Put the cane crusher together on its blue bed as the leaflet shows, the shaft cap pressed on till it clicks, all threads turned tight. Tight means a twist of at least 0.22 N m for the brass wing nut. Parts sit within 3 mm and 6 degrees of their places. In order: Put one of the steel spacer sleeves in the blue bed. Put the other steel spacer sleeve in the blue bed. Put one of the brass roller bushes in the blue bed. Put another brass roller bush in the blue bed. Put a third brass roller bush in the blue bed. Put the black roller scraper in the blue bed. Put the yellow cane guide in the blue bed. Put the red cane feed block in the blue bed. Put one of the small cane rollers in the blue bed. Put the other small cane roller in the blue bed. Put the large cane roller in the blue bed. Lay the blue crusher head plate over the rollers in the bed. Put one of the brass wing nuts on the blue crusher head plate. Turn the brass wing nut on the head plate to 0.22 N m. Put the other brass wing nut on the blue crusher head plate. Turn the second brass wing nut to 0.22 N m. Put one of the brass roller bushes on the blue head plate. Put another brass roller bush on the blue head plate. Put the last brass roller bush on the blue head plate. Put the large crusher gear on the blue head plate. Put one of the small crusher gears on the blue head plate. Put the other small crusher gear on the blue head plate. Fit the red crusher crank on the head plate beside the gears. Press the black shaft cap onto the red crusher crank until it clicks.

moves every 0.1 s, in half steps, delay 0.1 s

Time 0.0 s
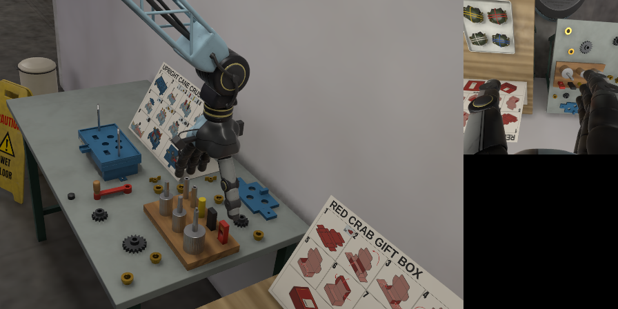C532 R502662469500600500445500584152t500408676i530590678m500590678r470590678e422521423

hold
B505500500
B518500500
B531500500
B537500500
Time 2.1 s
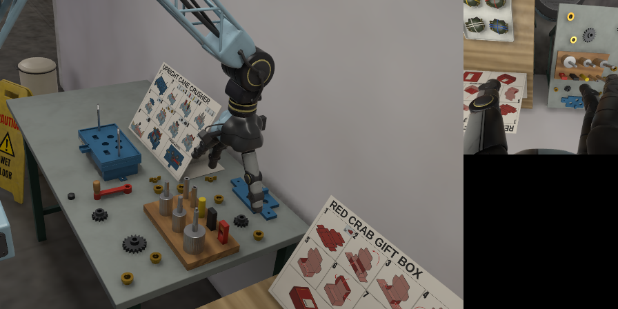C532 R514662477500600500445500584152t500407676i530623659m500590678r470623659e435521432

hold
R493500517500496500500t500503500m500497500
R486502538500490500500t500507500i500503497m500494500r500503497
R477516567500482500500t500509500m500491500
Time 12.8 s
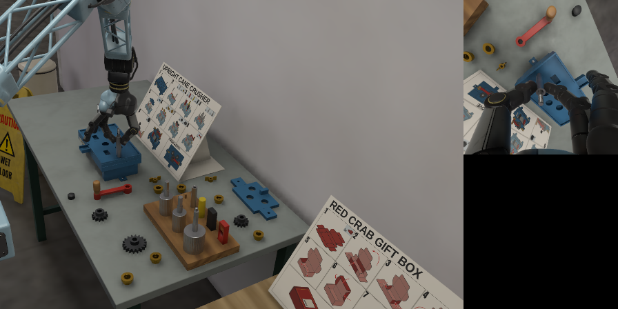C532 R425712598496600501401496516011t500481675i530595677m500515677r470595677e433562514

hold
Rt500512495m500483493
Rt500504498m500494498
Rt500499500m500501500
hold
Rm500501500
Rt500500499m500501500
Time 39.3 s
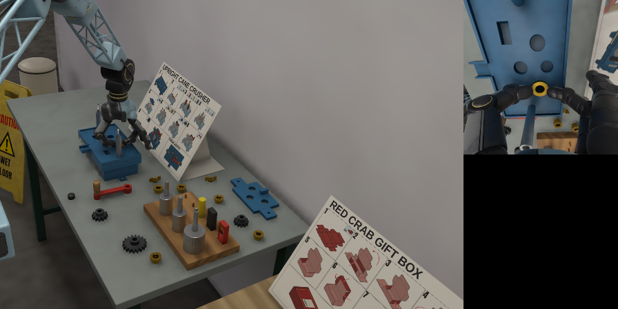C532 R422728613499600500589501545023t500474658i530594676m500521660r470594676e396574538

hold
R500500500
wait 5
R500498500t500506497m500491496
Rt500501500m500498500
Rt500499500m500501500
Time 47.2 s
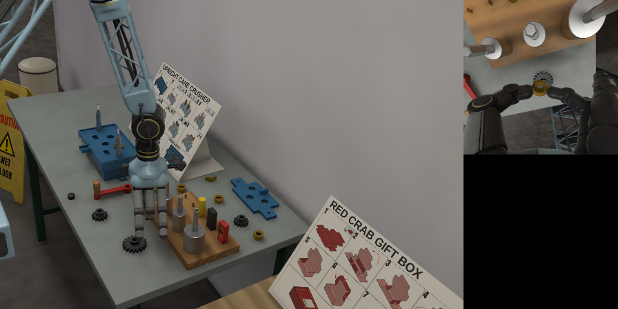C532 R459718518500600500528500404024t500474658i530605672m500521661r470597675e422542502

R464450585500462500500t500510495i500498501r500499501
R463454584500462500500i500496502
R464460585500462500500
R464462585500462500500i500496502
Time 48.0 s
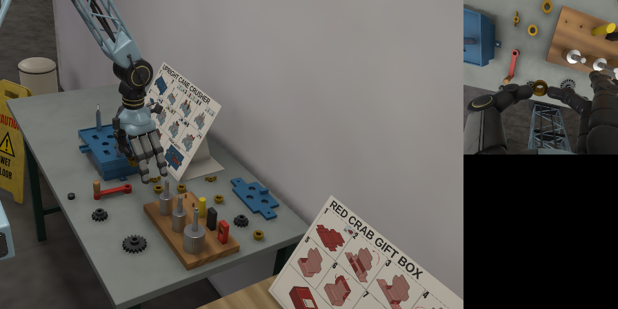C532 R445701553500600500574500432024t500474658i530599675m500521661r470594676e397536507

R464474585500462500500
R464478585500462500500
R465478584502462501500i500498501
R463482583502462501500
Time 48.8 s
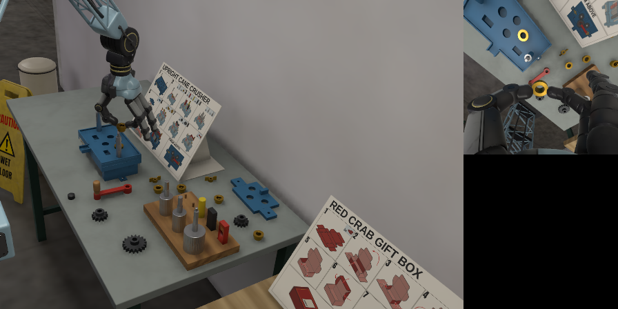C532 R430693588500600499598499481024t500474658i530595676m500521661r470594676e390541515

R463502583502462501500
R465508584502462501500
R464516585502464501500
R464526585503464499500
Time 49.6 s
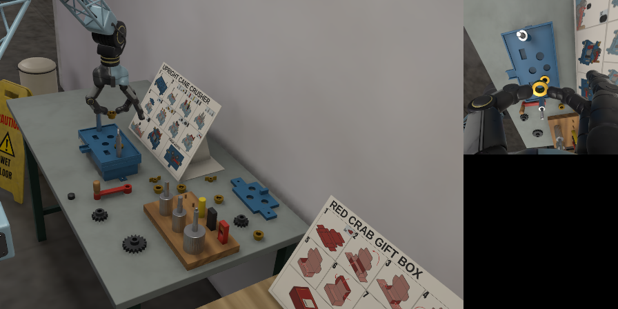C532 R415703622500600499594500534024t500474658i530595676m500521661r470594676e389561532

R483588539503482499500
R492580523503490499500
R495564509
R501546503
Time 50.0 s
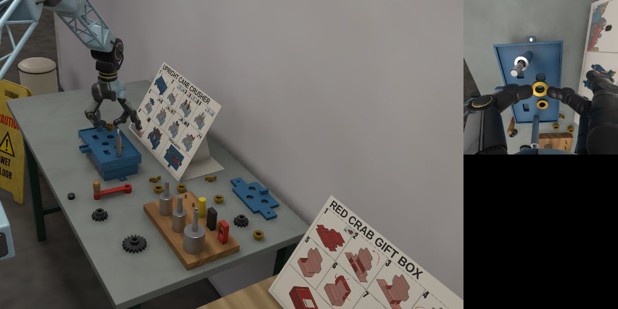C532 R411720629501600499589500545024t500474658i530595676m500521661r470594676e390578541

R501522498
R501506498502500501500
hold
hold
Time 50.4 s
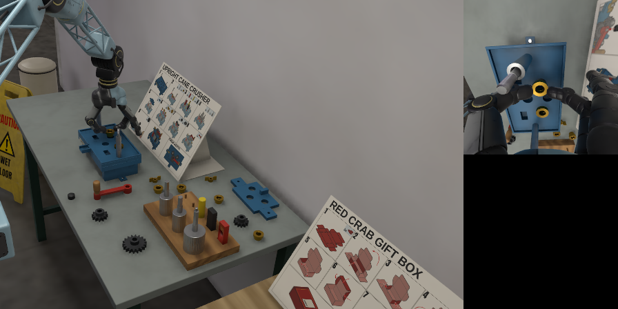C532 R411724630500600500589500545024t500474658i530595676m500521661r470594676e391582542

hold
R501500498
R503502499
R503504499
R500504500
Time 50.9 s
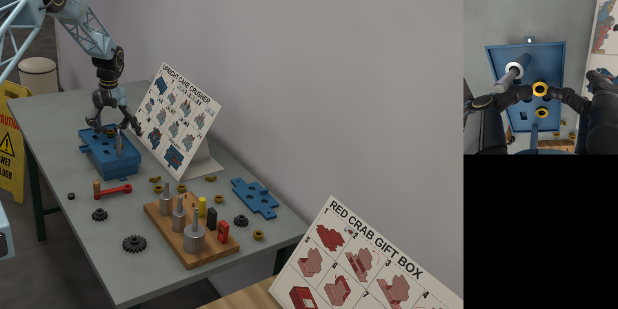C532 R412725630500600500589500545024t500474658i530595676m500521661r470594676e391582542

R500504500
R500504500
R500504500
R500504500
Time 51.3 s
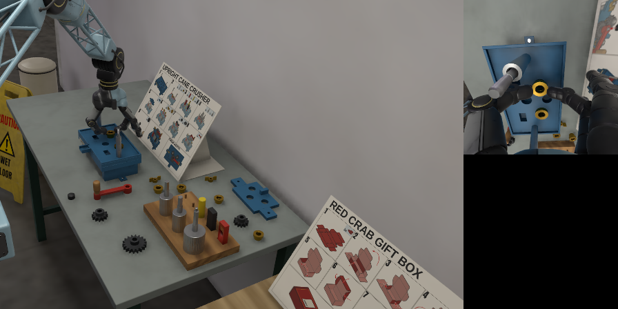C532 R412726630500600500589500545024t500474658i530595676m500521661r470594676e391582542

R500506500
R501508498
R501510498
R501510498
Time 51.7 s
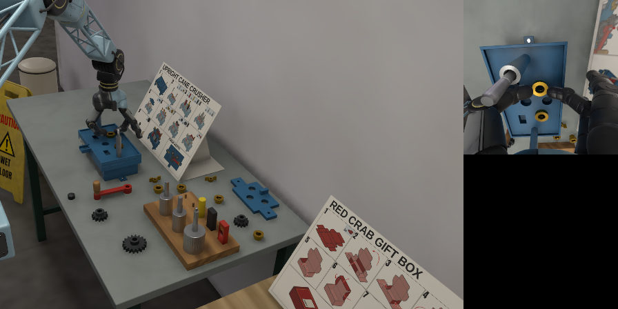C532 R412727630500600500589500545024t500474658i530595676m500521661r470594676e391583543

hold
R500502500
R500500500
hold
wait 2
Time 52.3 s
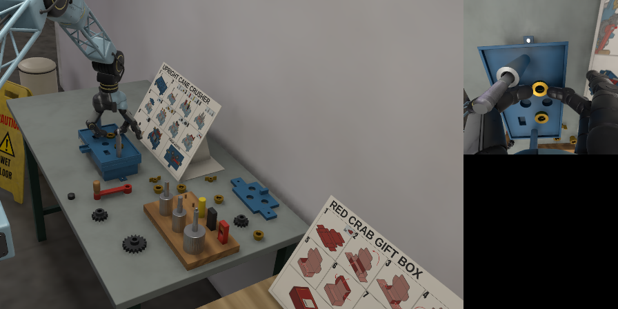C532 R412728630500600500589500545024t500474659i530595676m500521660r470594676e391584543

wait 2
R499498497t500506497m500491496
Rt500501500m500498500
Rt500499500m500501500
R500500500
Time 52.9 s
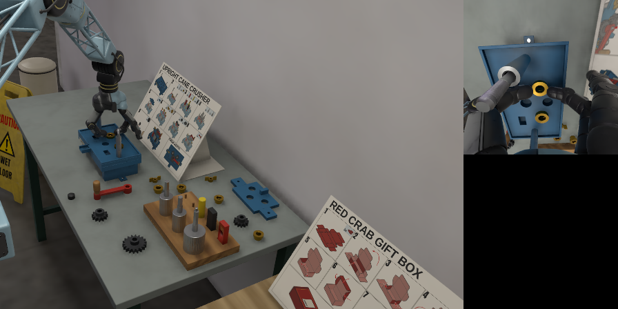C532 R412728630500600500589500545024t500474659i530595676m500521661r470594676e391584543

Rt500498500m500502500
R500498500t500497500i500508496m500504500r500509496
Rt500495500i500517491m500507500r500517491
R501492498t500492500i500519489m500509500r500520488
R501478498t500495499i500516489r500516489
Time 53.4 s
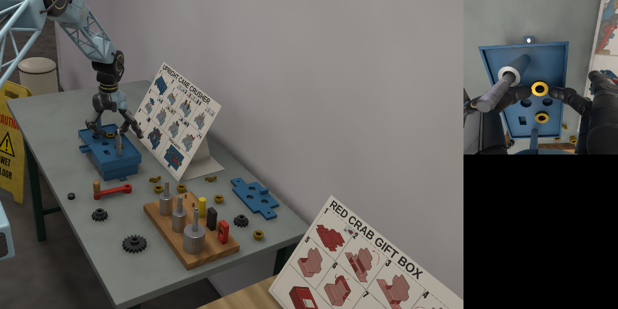C532 R412728630500600500589500545030t500471658i530602673m500525661r470602673e391584543

R503458499i500512491m500504499r500515489
R508428493i500511491
R520404484r500507494
R535396474500502500500
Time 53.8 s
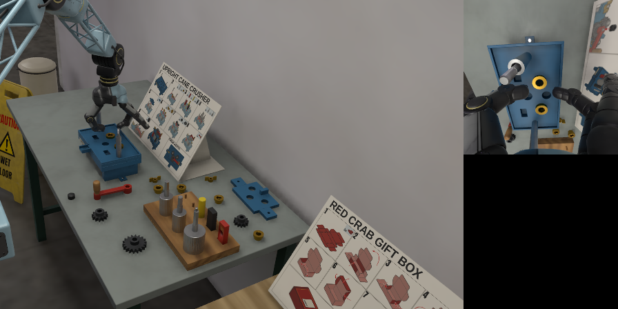C532 R412720629500600500589500545041t500467657i530620661m500531660r470622659e391578541

R549404461i500502498
R561420451498504499500
R572432444
R578446438499504502500
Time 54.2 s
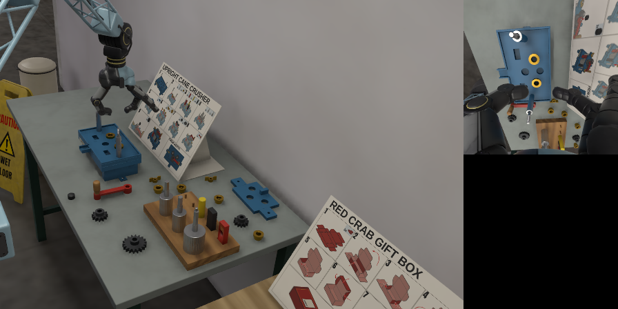C532 R422701622501600501590499543042t500466657i530624657m500531660r470624657e394563532

R584456435499504502500
R588468432497504501500
R589476430498504499500
R589486430498504499500
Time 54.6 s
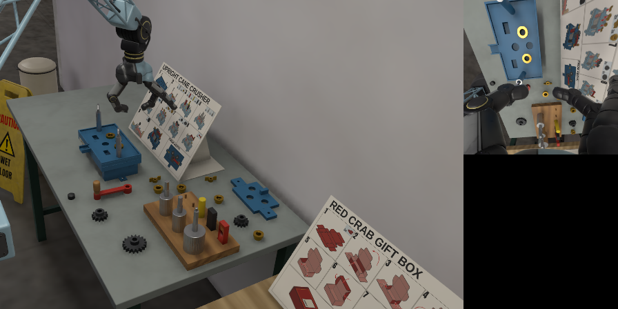C532 R438691609500600501591499541042t500466657i530624657m500531660r470624657e402553522

R590490428500504500500
R590496429499504502500
R592500429499504502500
R592506429498504499500
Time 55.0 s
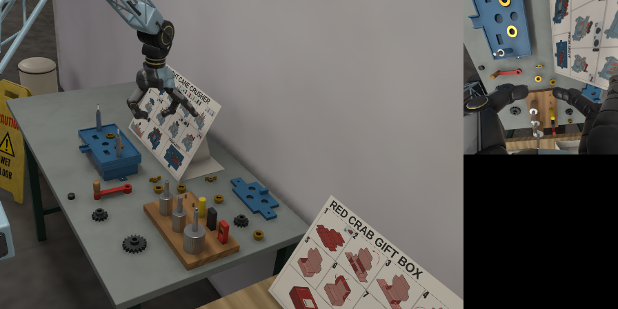C532 R457689595500600501592499539042t500466657i530624657m500531660r470624657e411548515

R590510429498504499500
R589514430500504500500
R590518428500506500500
R589522430
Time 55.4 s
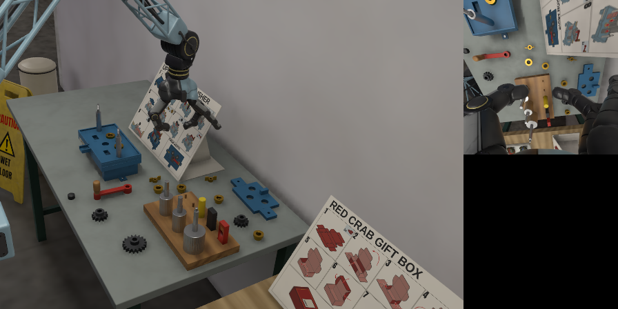C532 R475691581500600500593500536042t500466657i530624657m500531660r470624657e422548509

R586524431500504500500
R588526432500504500500
R589530430500504500500
R586534431498504499500
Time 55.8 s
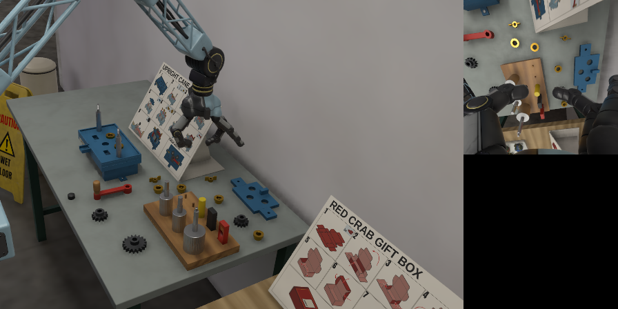C532 R494696566500600500594500533042t500466657i530624657m500531660r470624657e433550504

R585538433498504499500
R584542435501504498500
R582546434501504498500
R580550437501504498500
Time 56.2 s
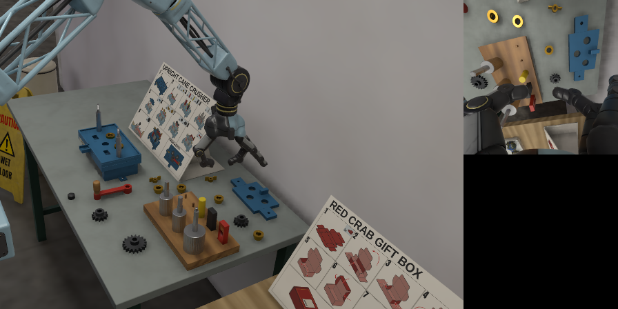C532 R511703553500600500595500531042t500466657i530624657m500531660r470624657e444556499

R579554441500504500500
R576560441500504500500
R573568442501504498500
R566576447501504498500
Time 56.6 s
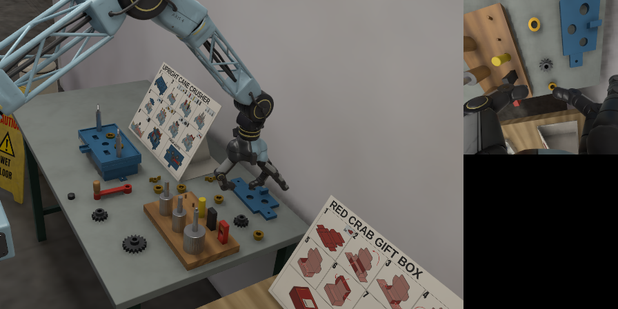C532 R528715540499600500596501528042t500466657i530624657m500531660r470624657e457566495

R558580452
R545582463
R532576474501502498500
R517562486
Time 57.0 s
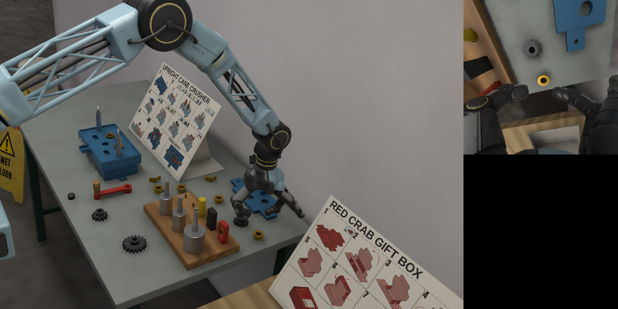C532 R540731531499600500596501526042t500466657i530624657m500531660r470624657e468580492

R508544493
R501522498
R500506500
hold
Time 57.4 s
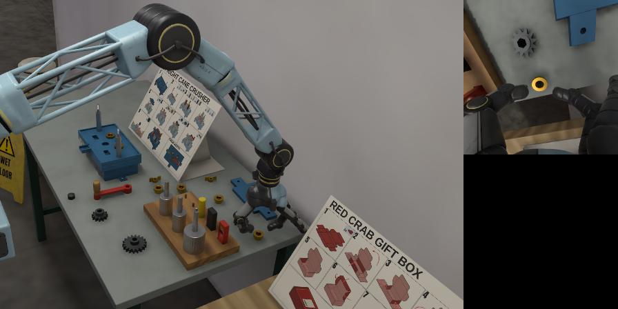C532 R542741529499600500597500525042t500466657i530624657m500531660r470624657e472587492

hold
R499516502t500503500m500499500
R498528504498500499500t500501500
R498524504t500504499i500498502m500495498r500498502
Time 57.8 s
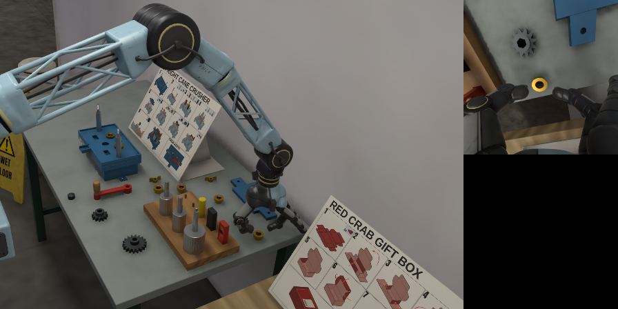C532 R542741529500600500597500525042t500467657i530624657m500531660r470624657e472588492

R499508502t500501500i500501500m500499500r500501500
Rm500499500
Rt500504499i500496503m500494498r500496503
Rt500500501i500499500m500500501r500499500
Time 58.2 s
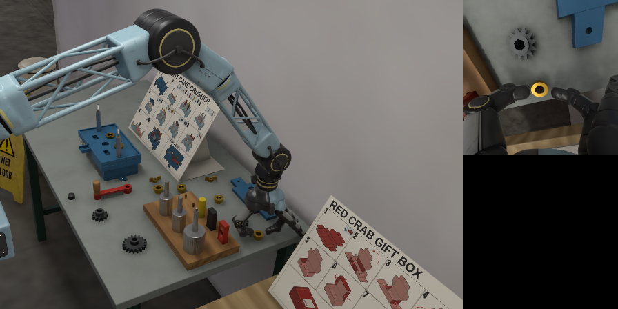C532 R542745529500600499597500525037t500469657i530625657m500529659r470625657e472590493

Rt500502500i500501499m500497500r500499500
Rt500499501i500503497m500502502r500503497
R497500501i500506495r500502499
Rr500501500
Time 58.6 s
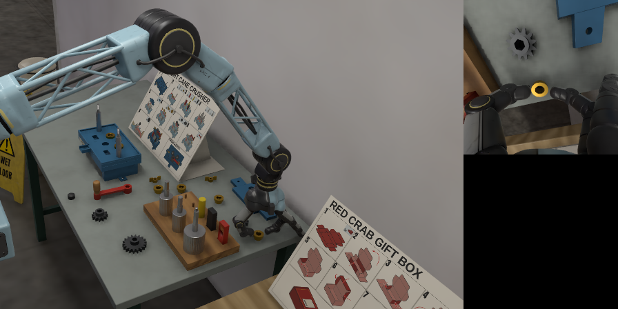C532 R542745529500600499597500525033t500470658i530619662m500527659r470623658e472590493

Ri500505496
Ri500503497
hold
R501500498t500504500m500496500
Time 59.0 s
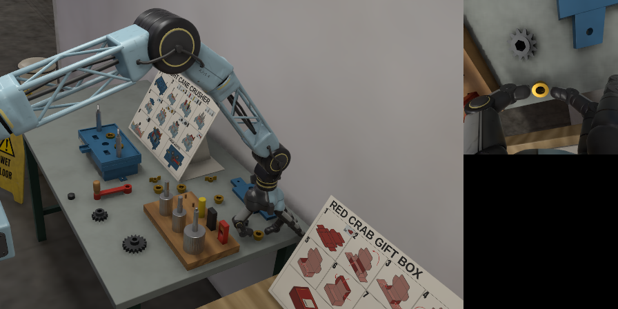C532 R542745529500600499597500525035t500470658i530624658m500528660r470624657e472590493

R501500498502500501500t500507500m500493500r500500499
Rt500511500m500490500
R501498498t500501499i500499501m500498499r500500499
Rt500501499i500496504m500496498r500498503
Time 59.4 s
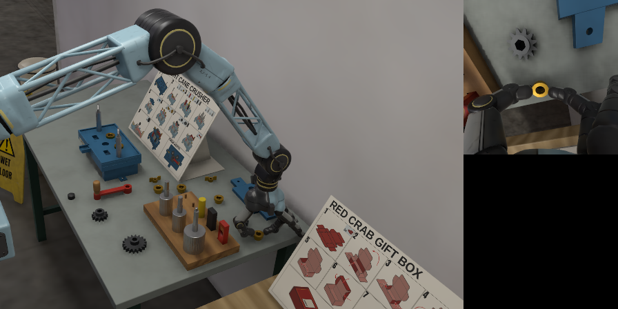C532 R542745529500600500597500525025t500475658i530625657m500523660r470623658e472590493

Ri500493506m500496497r500498502
Rt500503498m500495498r500497503
Rr500493506
Rt500504498i500495504m500494498r500493505
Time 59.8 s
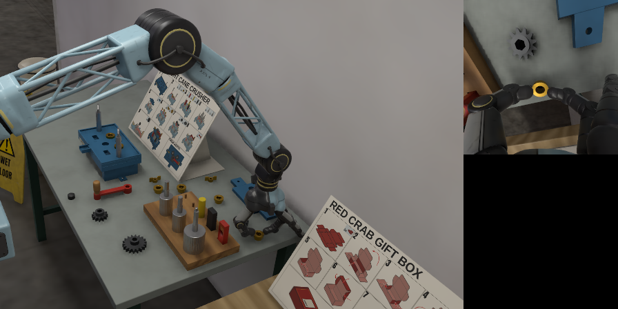C532 R542745529500600500597500525024t500475658i530619662m500522659r470622659e472590492

Rt500505498i500494504m500493497r500492506
Ri500494504m500492497r500492506
Rt500506498i500495503m500491497r500493505
Ri500493504m500491496r500492505
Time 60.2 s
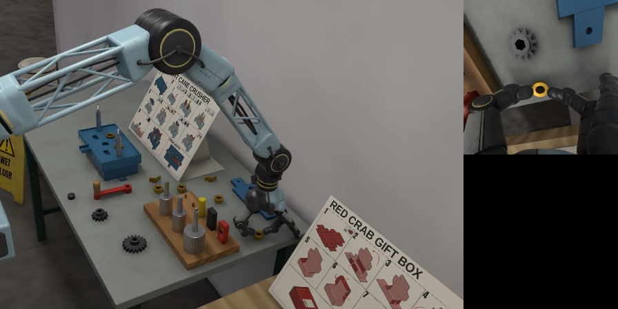C532 R542745529500600500597500525024t500475658i530612667m500522659r470613666e472590492

R500492500t500507497i500492505m500490496r500494504
R500480500t500508496i500492505m500489495r500494504
R490460506500492500500i500493504m500488495r500494503
R471440519500480500500t500509496i500494503m500487494
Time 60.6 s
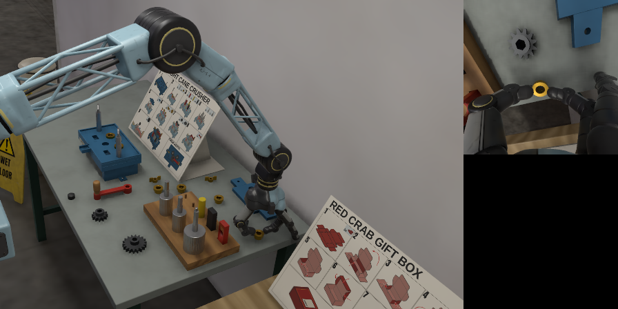C532 R542743529500600500597500525023t500475658i530604671m500521660r470605671e472589492

R449430534500464500500i500495502m500486494r500496502
R431432546500450500500i500495502r500495502
R420440554500440500500
R415444558499436502500
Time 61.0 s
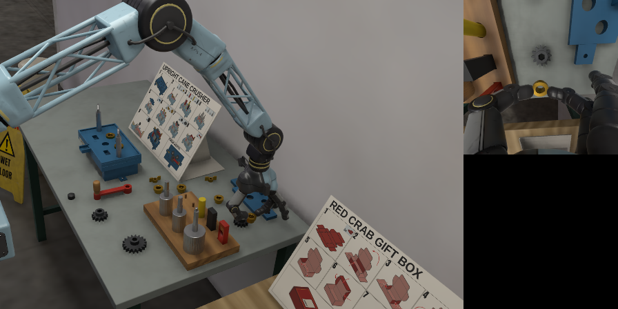C532 R533730535500600501588499547023t500475658i530598675m500521660r470599674e466576492

R413446557497436501500t500510495i500498501m500486493r500498501
R413448559497434501500
R412450561499434502500
R413452559499434502500
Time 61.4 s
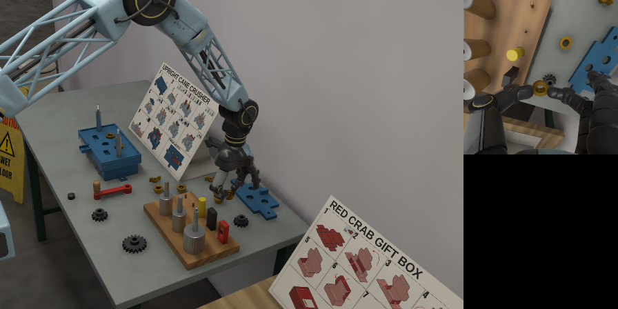C532 R515719547501600500558500582023t500475658i530595676m500521660r470596676e457564493

R413454559499434502500
R412454561500434500500
R410456560500434500500
R410458560499434502500
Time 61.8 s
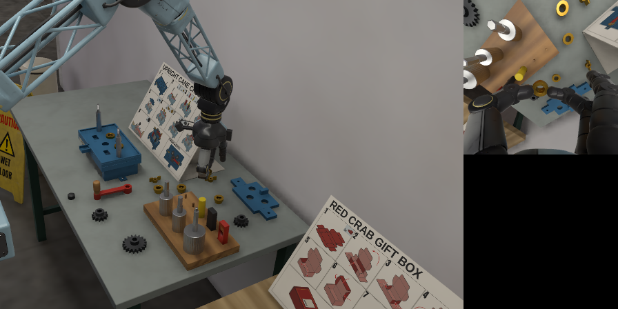C532 R497709559501600500513500599023t500475658i530595676m500521660r470595676e450556494

R409462562499432502500
R409464562499432502500
R408466563500432500500
R406468562500432500500
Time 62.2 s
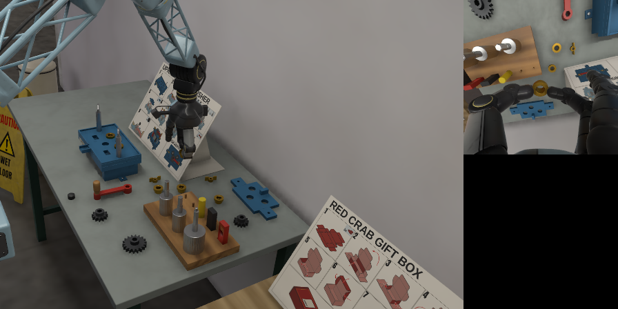C532 R478701571500600500465500594023t500475658i530595676m500521660r470595676e444551495

R406472562499430502500
R406476562499430502500
R405480564500430500500
R405484564500430500500
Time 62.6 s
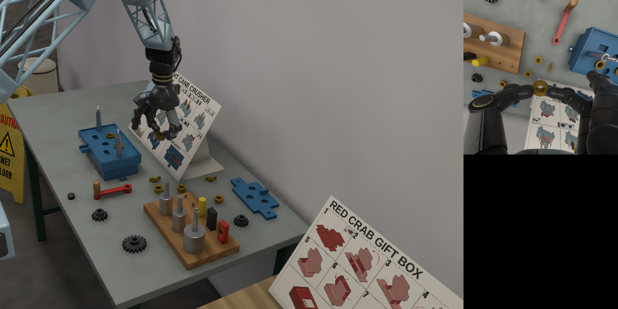C532 R459695584500600500424500565023t500475658i530595676m500521660r470595676e439550498

R405488564500430500500
R406496562499430502500
R406506562501430503500
R406516562502430501500
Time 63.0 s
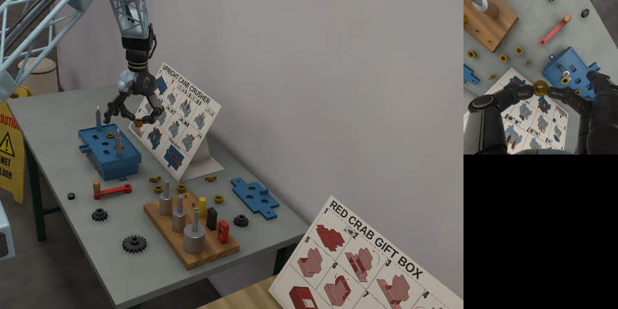C532 R439693597500600500402501520023t500475658i530595676m500521660r470595676e436554505

R409528562500432500500
R413544559500436500500
R424566551502444501500
R438584541502454501500
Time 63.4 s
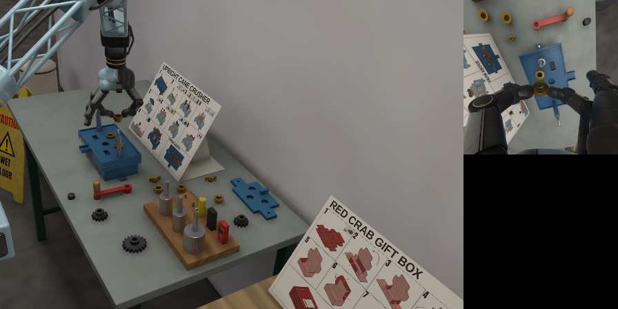C532 R420699610500600499404500472023t500475658i530595676m500521660r470595676e433564515

R454590529503466499500
R471588519503480499500
R486574508503490499500
R496554503
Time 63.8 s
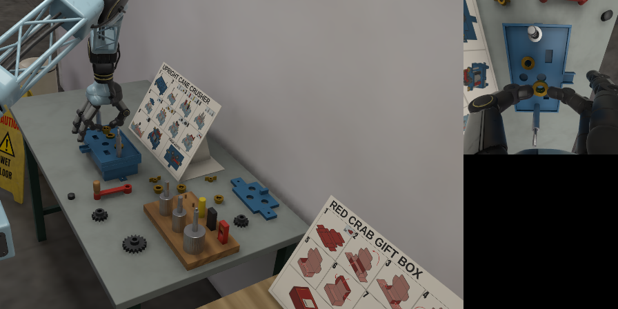C532 R410716616500600500415500448023t500475658i530595676m500521660r470595676e431578526

R499534502
R501514498500500500500
hold
hold
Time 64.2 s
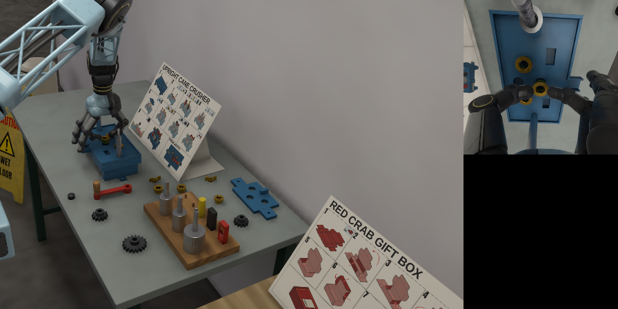C532 R409725617500600500416500446023t500475658i530595676m500521660r470595676e430583529

hold
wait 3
R499502497
R499504497
R500506500
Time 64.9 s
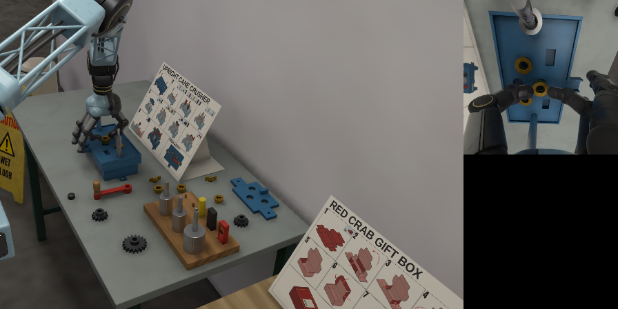C532 R409725617500600500416500446023t500475658i530595676m500521660r470595676e431583529

hold
R500504500
R500504500
R500508500
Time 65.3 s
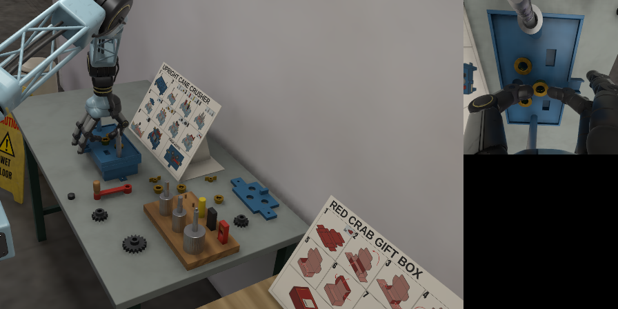C532 R409726617500600500416500446023t500475658i530595676m500521660r470595676e431584529

R500510500
R501510498
R501506498
R500502500
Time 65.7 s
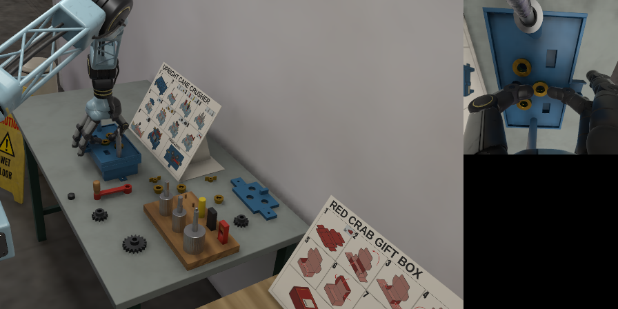C532 R410728617500600500416500446023t500475658i530595676m500521660r470595676e431585530

hold
hold
Rt500505498m500493497
Rt500501500m500499500
Rt500499500m500501500
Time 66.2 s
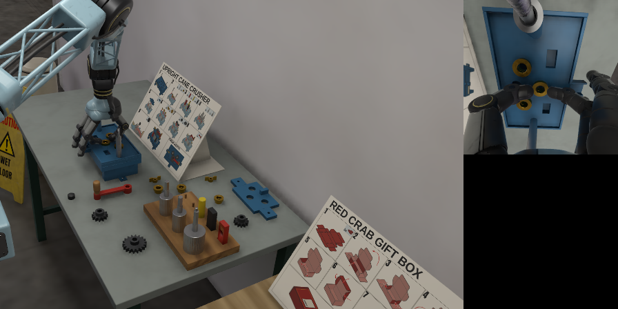C532 R409728617500600500416500446023t500475658i530595676m500521660r470595676e431585530

hold
Rt500498500m500502500
Rt500497500i500505498m500503500r500505497
R500498500t500495500i500517491m500506500r500516492
R500494500t500494500i500520489m500507500r500517491
R500484500i500519488r500520487
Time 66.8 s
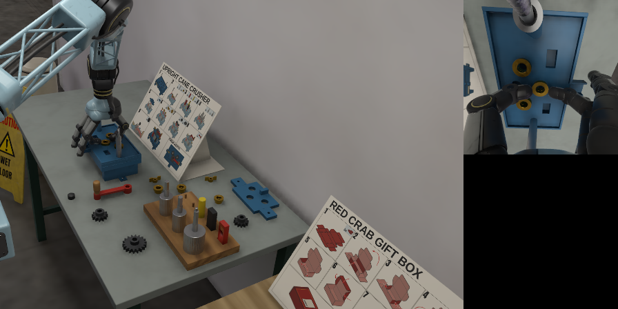C532 R409728617500600500416500446029t500472659i530600674m500524660r470600673e431585530

R501472498i500514489r500514490
R501460498t500498500i500510492r500511491
R499458497r500507494
R500472500
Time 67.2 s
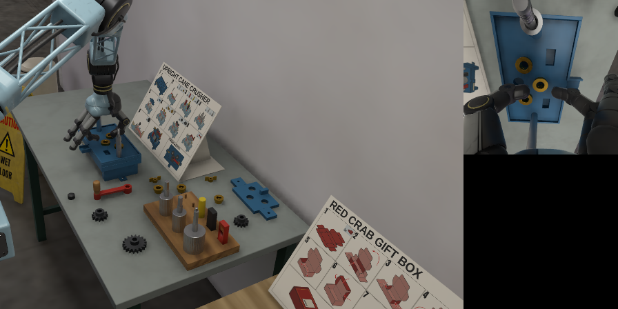C532 R409723617500600500416500446039t500468658i530621660m500530661r470621660e431582528

Ri500501499
R500500500
hold
Ri500502498m500501500
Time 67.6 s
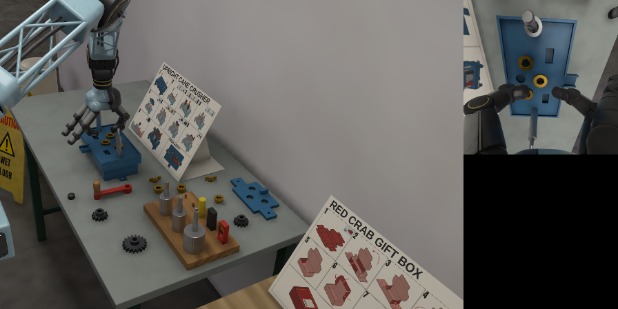C532 R409719617500600500416500446039t500467658i530624658m500530661r470624657e430580527

Rt500493507m500508506
Rt500476517m500526516
Rt500457519m500546518
Rt500452512m500551511
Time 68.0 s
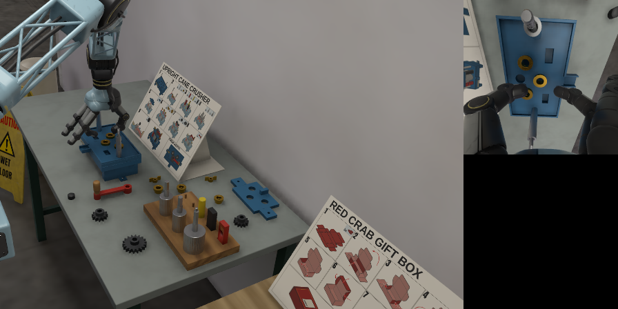C532 R409719617500600500416500446055t500461665i530623659m500539668r470624657e430580527

hold
Rm500517498
Rt500489498
Rt500493498
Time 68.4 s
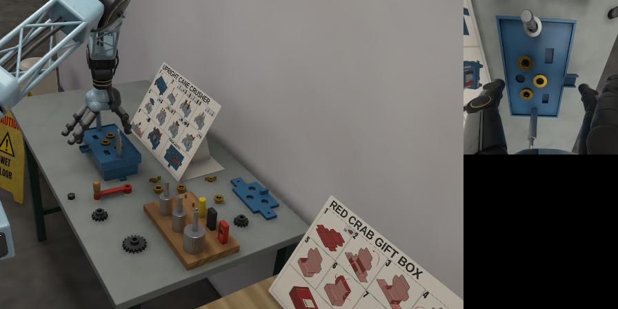C532 R409719617500600500416500446152t500414678i530623659m500589679r470624657e430580527

R501496498t500501499i500502498m500499500
R501478498t500509499m500495500
R505456496500504500500t500510499m500491500
R514426487500514500500t500510499m500490500
